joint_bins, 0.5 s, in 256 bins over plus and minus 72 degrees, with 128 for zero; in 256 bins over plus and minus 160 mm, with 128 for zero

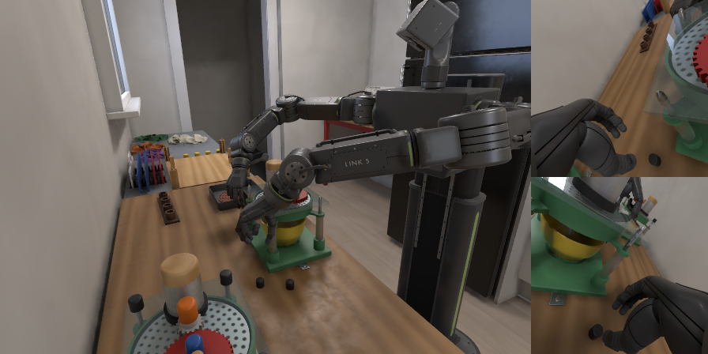R joints 95 68 -112 94 113 -38 -30, 534 -305 71, -2 6 -100, 73 69 3, 29, tips 13 18 104, 20 60 106, 5 61 105, -8 34 55, -18 33 50. L joints 96 16 -108 66 101 -41 3, 645 -6 125, 0 0 -100, -69 72 0, 30, tips 12 -18 104, 20 -61 106, 5 -61 105, -8 -34 55, -18 -33 50. Torso joints 694. Base. Camera 917 503 480, -48 -81 -34, -85 52 -5

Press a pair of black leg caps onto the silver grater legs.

129 127 125 128 128 130 124 94 128 128 128 128 128 128 128 128 128 128 128 128 128 128 128 114 125 135 116 134 129 102 97 128 128 128 128 128 128 128 128 128 128 128 128 128 128 128 127 128 128 128
